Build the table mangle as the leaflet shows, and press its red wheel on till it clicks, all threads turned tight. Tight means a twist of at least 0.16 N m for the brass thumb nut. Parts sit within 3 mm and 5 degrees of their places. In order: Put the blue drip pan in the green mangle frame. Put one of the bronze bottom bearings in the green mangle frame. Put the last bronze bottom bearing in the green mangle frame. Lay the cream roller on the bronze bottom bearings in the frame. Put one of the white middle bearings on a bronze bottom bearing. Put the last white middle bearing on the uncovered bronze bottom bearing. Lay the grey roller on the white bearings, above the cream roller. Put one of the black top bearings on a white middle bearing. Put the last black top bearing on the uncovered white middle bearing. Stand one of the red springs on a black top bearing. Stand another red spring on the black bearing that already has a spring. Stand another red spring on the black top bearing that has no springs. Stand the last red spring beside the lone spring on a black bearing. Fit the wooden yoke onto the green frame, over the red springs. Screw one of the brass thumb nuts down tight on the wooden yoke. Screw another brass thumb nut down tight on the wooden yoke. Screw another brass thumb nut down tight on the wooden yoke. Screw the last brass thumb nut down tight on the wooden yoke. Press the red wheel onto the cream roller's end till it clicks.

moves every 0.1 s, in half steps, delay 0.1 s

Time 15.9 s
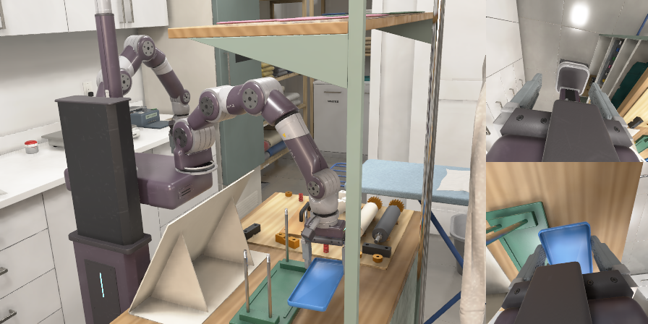C516 R547653530503600505591499459089e512544560 L436626730501600500588500453094e408518694

R422514533
R436512529
R453508521499500502500
R468504514
R483500509
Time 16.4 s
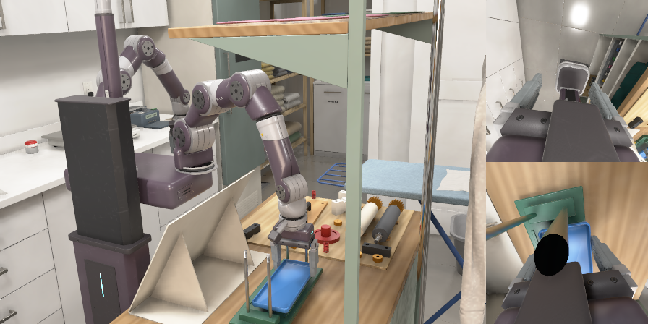C516 R528657537502600506591500458089e505539559 L436626731501600500588500453094e408518694

R495498501
hold
hold
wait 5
R494502510
R491506518500502500500
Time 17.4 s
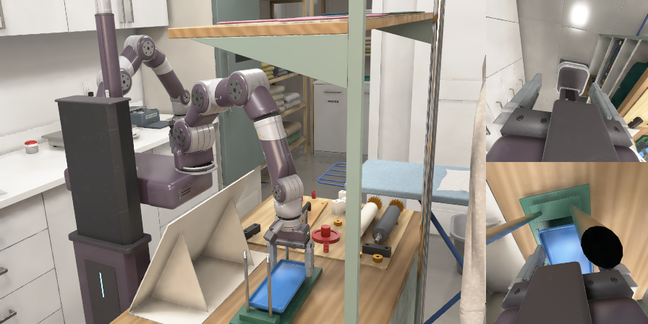C516 R527657538502600506591501458089e504538559 L436626731501600500588500453094e408518694

R492508514
R496512507
R498512503
R500508500
R498504499
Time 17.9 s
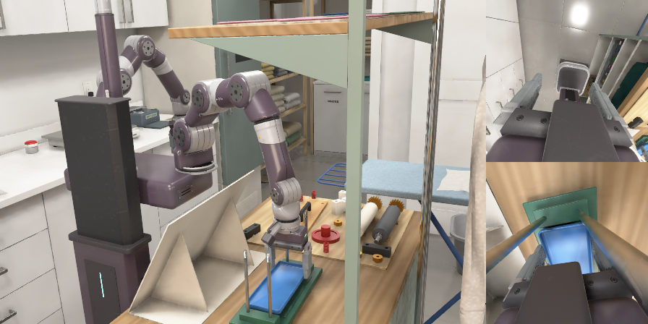C516 R525660540502600506590501457089e505540559 L436626731501600500588500453094e408518694

hold
hold
hold
hold
R499504502
R499510502
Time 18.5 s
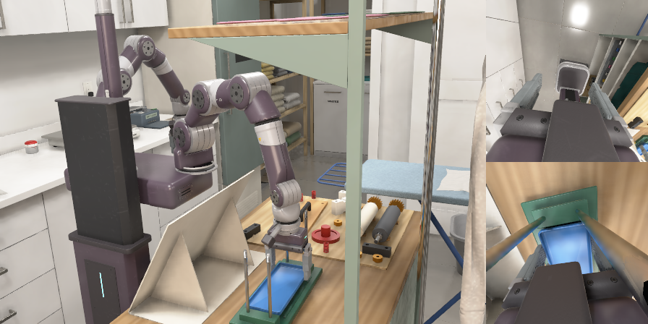C516 R525661540502600506590501457089e505540559 L436626731501600500588500453094e408518694

R497510501
R498506499
R498502499
R499500502500500500510e507500492 Le500502500
hold
